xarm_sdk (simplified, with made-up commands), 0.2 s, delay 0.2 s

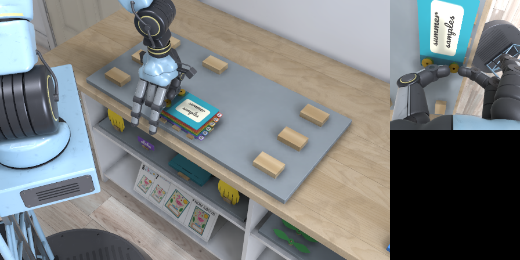R 401 206 70, 4 -2 -100, -77 -64 -2, 16, tips 0 -23 158, 30 105 171, 0 16 160, -30 105 171. Camera 183 -741 973, 21 66 -72, 95 -31 0
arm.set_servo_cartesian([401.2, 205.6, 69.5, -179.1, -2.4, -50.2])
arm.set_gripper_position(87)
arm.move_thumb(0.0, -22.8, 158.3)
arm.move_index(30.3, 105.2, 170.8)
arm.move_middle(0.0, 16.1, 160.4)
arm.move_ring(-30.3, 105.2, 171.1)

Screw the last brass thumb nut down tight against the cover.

arm.set_servo_cartesian([402.1, 205.8, 68.5, -178.4, -1.7, -71.5])
arm.set_gripper_position(102)
arm.move_thumb(0.0, -24.1, 158.3)
arm.move_index(30.3, 105.1, 170.9)
arm.move_middle(0.0, 17.5, 160.5)
arm.move_ring(-30.3, 106.0, 170.9)
